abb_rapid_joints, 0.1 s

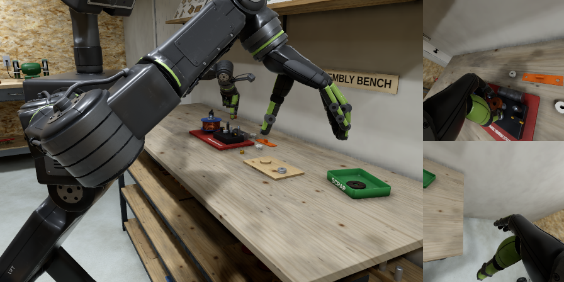R joints 100 52 -63 103 -105 98 -134, 500 -247 293, 0 0 -100, 100 0 0, 96, tips 15 -12 123, 21 106 124, 4 106 125, -13 107 122, -28 104 102. L joints 61 102 -60 101 59 -87 84, 326 650 128, -1 1 -100, -15 -99 -1, 13, tips 15 -26 124, 16 -65 126, 6 -43 66, -10 -41 58, -21 -40 53. Torso joints 387. Base. Camera 428 -825 435, -13 95 -27, 99 13 -1
T_ROB_R: MoveAbsJ [100.1,52.2,-63.5,102.9,-104.7,97.9,-134.1], vmax, fine, tool0;
T_ROB_R: g_MoveTo 96.0;
T_ROB_R: Set_thumb [15.0,-12.1,123.1];
T_ROB_R: Set_index [21.1,105.7,124.2];
T_ROB_R: Set_middle [4.0,106.3,125.3];
T_ROB_R: Set_ring [-12.5,106.7,121.6];
T_ROB_R: Set_little [-28.1,104.4,102.2];
T_ROB_L: MoveAbsJ [61.3,101.6,-59.6,101.5,58.7,-86.8,83.6], vmax, fine, tool0;
T_ROB_L: g_MoveTo 13.1;
T_ROB_L: Set_thumb [15.5,-26.3,124.1];
T_ROB_L: Set_index [15.7,-65.4,125.8];
T_ROB_L: Set_middle [6.3,-43.4,66.1];
T_ROB_L: Set_ring [-9.5,-40.7,58.4];
T_ROB_L: Set_little [-21.3,-40.1,53.2];
Set_torso [387.0];
Set_base [0.0,0.0,0.0];

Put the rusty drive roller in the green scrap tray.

T_ROB_R: MoveAbsJ [100.1,52.1,-63.5,102.8,-104.8,98.0,-134.0], vmax, fine, tool0;
T_ROB_R: Set_thumb [14.9,-12.0,123.1];
T_ROB_L: MoveAbsJ [61.6,96.4,-56.2,103.0,57.2,-90.0,81.6], vmax, fine, tool0;
T_ROB_L: g_MoveTo 0.0;
T_ROB_L: Set_thumb [16.2,-36.9,121.6];
T_ROB_L: Set_index [17.2,-53.1,122.5];
T_ROB_L: Set_middle [6.3,-43.4,64.5];
T_ROB_L: Set_ring [-9.5,-41.4,56.8];
T_ROB_L: Set_little [-21.2,-40.8,52.2];
Set_base [0.1,-0.1,0.0];
